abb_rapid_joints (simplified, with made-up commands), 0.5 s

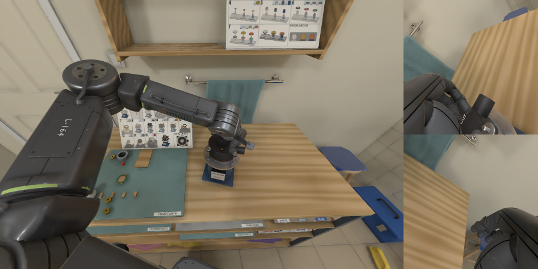R joints 26 107 -4 119 98 -69 29, 419 -385 383, 0 0 -100, 100 0 0, 81, tips 13 -10 103, 18 89 104, 3 90 105, -11 90 102, -24 88 86. L joints 111 29 -109 116 66 -60 75, 492 7 241, 0 0 -100, -93 38 0, 14, tips 14 -20 91, 14 -58 91, 5 -36 62, -9 -33 56, -18 -33 50. Torso joints 715. Base. Head 18 42. Camera 132 24 612, 71 23 -67, 31 -95 0
T_ROB_R: MoveAbsJ [26.1,107.4,-3.6,119.4,98.3,-68.9,28.9], v10, fine, tool0;
T_ROB_R: g_MoveTo 80.6;
T_ROB_R: Set_thumb [12.5,-10.4,103.3];
T_ROB_R: Set_index [17.8,89.0,104.3];
T_ROB_R: Set_middle [3.3,89.6,105.3];
T_ROB_R: Set_ring [-10.6,89.9,102.2];
T_ROB_R: Set_little [-23.7,87.8,85.8];
T_ROB_L: MoveAbsJ [111.0,28.7,-108.8,115.6,66.0,-60.0,75.0], v10, fine, tool0;
T_ROB_L: g_MoveTo 14.4;
T_ROB_L: Set_thumb [14.4,-20.2,91.0];
T_ROB_L: Set_index [14.2,-58.2,91.3];
T_ROB_L: Set_middle [5.4,-36.2,62.4];
T_ROB_L: Set_ring [-8.5,-33.4,55.6];
T_ROB_L: Set_little [-18.2,-32.9,50.0];
Set_torso [715.0];
Set_base [0.0,0.0,0.0];
Set_head [17.9,41.9];

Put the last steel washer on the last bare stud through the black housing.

T_ROB_L: MoveAbsJ [112.7,29.9,-107.8,115.1,69.2,-60.7,72.4], v20, fine, tool0;
T_ROB_L: g_MoveTo 14.9;
T_ROB_L: Set_thumb [14.7,-20.4,91.0];
T_ROB_L: Set_index [14.3,-58.3,91.3];
T_ROB_L: Set_middle [5.4,-36.3,62.0];
T_ROB_L: Set_ring [-8.6,-33.6,55.0];
T_ROB_L: Set_little [-18.1,-32.7,50.2];
